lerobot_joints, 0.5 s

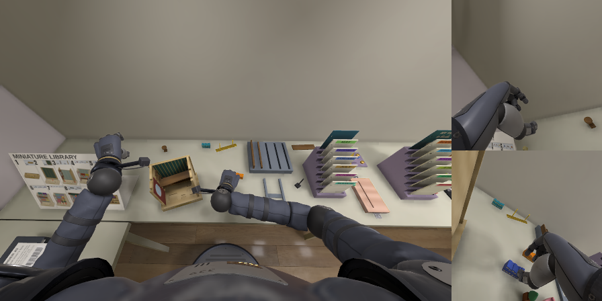R joints 30 15 -80 101 -18 -94 90, 445 -5 67, 22 -5 -97, 95 -22 22, 20, tips 15 23 124, 15 71 125, 6 43 74, -10 40 66, -22 39 60. L joints -13 37 3 130 -19 -57 55, 499 396 271, 58 27 -76, -69 -32 -64, 28, tips 14 -18 124, 15 -76 126, 6 -44 74, -10 -40 66, -21 -39 60. Torso joints 799. Base. Head 0 52. Camera 125 0 723, 62 0 -79, 0 -100 0
{"right_j1.pos": 29.6, "right_j2.pos": 14.7, "right_j3.pos": -79.7, "right_j4.pos": 101.4, "right_j5.pos": -18.2, "right_j6.pos": -93.6, "right_j7.pos": 90.2, "right_grip.pos": 20, "right_thumb_x.pos": 14.7, "right_thumb_y.pos": 22.7, "right_thumb_z.pos": 123.9, "right_index_x.pos": 14.8, "right_index_y.pos": 71.3, "right_index_z.pos": 125.0, "right_middle_x.pos": 6.5, "right_middle_y.pos": 43.3, "right_middle_z.pos": 74.4, "right_ring_x.pos": -9.8, "right_ring_y.pos": 40.3, "right_ring_z.pos": 65.9, "right_little_x.pos": -21.5, "right_little_y.pos": 39.0, "right_little_z.pos": 59.7, "left_j1.pos": -13.4, "left_j2.pos": 37.3, "left_j3.pos": 2.9, "left_j4.pos": 130.4, "left_j5.pos": -18.8, "left_j6.pos": -57.4, "left_j7.pos": 55.0, "left_grip.pos": 29, "left_thumb_x.pos": 14.4, "left_thumb_y.pos": -17.6, "left_thumb_z.pos": 124.4, "left_index_x.pos": 14.9, "left_index_y.pos": -76.4, "left_index_z.pos": 125.7, "left_middle_x.pos": 6.3, "left_middle_y.pos": -43.8, "left_middle_z.pos": 73.8, "left_ring_x.pos": -9.9, "left_ring_y.pos": -40.3, "left_ring_z.pos": 65.9, "left_little_x.pos": -21.2, "left_little_y.pos": -38.8, "left_little_z.pos": 59.9, "t1.pos": 798.5, "forward.pos": 0.0, "left.pos": 0.0, "turn_left.pos": 0.0, "pan.pos": 0.1, "tilt.pos": 52.0}

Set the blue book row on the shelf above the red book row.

{"right_j1.pos": 27.6, "right_j2.pos": 14.1, "right_j3.pos": -80.6, "right_j4.pos": 95.6, "right_j5.pos": -20.8, "right_j6.pos": -88.7, "right_j7.pos": 93.2, "right_grip.pos": 21, "right_thumb_x.pos": 14.5, "right_thumb_y.pos": 22.4, "right_thumb_z.pos": 123.9, "right_index_x.pos": 14.5, "right_index_y.pos": 71.5, "right_index_z.pos": 125.0, "right_middle_x.pos": 6.4, "right_middle_y.pos": 43.3, "right_middle_z.pos": 74.5, "right_ring_x.pos": -9.8, "right_ring_y.pos": 40.3, "right_ring_z.pos": 66.0, "right_little_x.pos": -21.3, "right_little_y.pos": 39.0, "right_little_z.pos": 59.8, "left_j1.pos": -13.4, "left_j2.pos": 37.3, "left_j3.pos": 3.0, "left_j4.pos": 130.4, "left_j5.pos": -18.8, "left_j6.pos": -57.4, "left_j7.pos": 55.0, "left_grip.pos": 28, "left_thumb_x.pos": 14.5, "left_thumb_y.pos": -17.6, "left_thumb_z.pos": 124.4, "left_index_x.pos": 15.3, "left_index_y.pos": -75.9, "left_index_z.pos": 125.7, "left_middle_x.pos": 6.3, "left_middle_y.pos": -44.0, "left_middle_z.pos": 73.5, "left_ring_x.pos": -9.9, "left_ring_y.pos": -40.4, "left_ring_z.pos": 65.9, "left_little_x.pos": -20.9, "left_little_y.pos": -38.7, "left_little_z.pos": 59.9, "t1.pos": 798.5, "forward.pos": 0.0, "left.pos": 0.0, "turn_left.pos": 0.0, "pan.pos": 0.1, "tilt.pos": 52.0}
